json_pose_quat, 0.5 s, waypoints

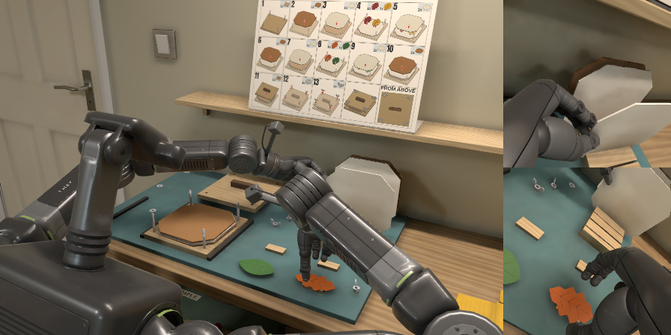R 460 -250 65, 0 1 -100, 100 2 0, 58, tips 15 11 124, 24 84 126, 6 84 125, -10 40 65, -22 39 59. L 706 -182 109, 0 -84 -54, -100 0 0, 0, tips 15 -39 125, 24 -53 126, 7 -53 126, -10 -40 66, -22 -39 60. Base. Camera -238 -512 578, 80 46 -39, 49 -87 -1
{"right": {"position": [0.460, -0.250, 0.065], "rotation": [0.004, -0.698, -0.716, 0.000], "gripper": 0.058, "thumb": [0.015, 0.011, 0.124], "index": [0.024, 0.084, 0.126], "middle": [0.006, 0.084, 0.125], "ring": [-0.010, 0.040, 0.065], "little": [-0.022, 0.039, 0.059]}, "left": {"position": [0.706, -0.182, 0.109], "rotation": [0.341, 0.619, -0.621, 0.339], "gripper": 0.000, "thumb": [0.015, -0.039, 0.125], "index": [0.024, -0.053, 0.126], "middle": [0.007, -0.053, 0.126], "ring": [-0.010, -0.040, 0.066], "little": [-0.022, -0.039, 0.060]}, "base": [0.000, 0.000, 0.000]}

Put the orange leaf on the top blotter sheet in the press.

{"right": {"position": [0.465, -0.254, 0.054], "rotation": [0.000, -0.708, -0.706, 0.002], "gripper": 0.059, "thumb": [0.015, 0.010, 0.124], "middle": [0.006, 0.083, 0.125], "little": [-0.021, 0.039, 0.060]}, "left": {"position": [0.706, -0.153, 0.127], "thumb": [0.017, -0.058, 0.117], "index": [0.022, -0.045, 0.121], "middle": [0.005, -0.045, 0.120], "ring": [-0.010, -0.040, 0.061], "little": [-0.020, -0.039, 0.055]}}
